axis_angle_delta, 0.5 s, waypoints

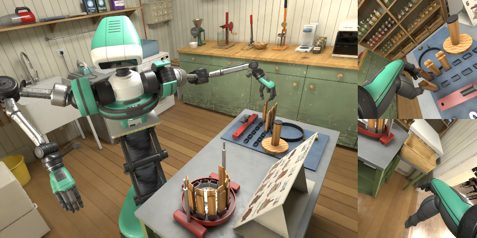R 367 -345 136, 0 -1 -100, 96 26 0, 96, tips 15 -12 123, 21 105 125, 4 106 125, -12 107 122, -28 104 102. L 184 804 182, 0 0 -100, -90 -43 0, 25, tips 15 -27 125, 24 -66 125, 7 -67 126, -10 -40 66, -21 -39 59. Base. Camera 1110 -140 808, -81 30 -50, 41 91 -10

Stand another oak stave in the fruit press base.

right position: 0.0 0.0 0.0; thumb: 0.0 0.0 0.0; index: 0.0 0.1 0.0; middle: 0.0 0.0 0.0; ring: 0.0 0.0 0.0; little: 0.0 0.0 0.0
left position: 0.0 0.4 -4.8; rotation: 0.01 0.02 1.00 0.5; gripper: 1.1; thumb: 0.0 -0.7 0.0; index: 0.0 0.7 0.0; middle: 0.0 0.8 0.0; ring: 0.0 0.0 0.0; little: 0.0 0.0 0.0
base: 0.0 0.0 0.0
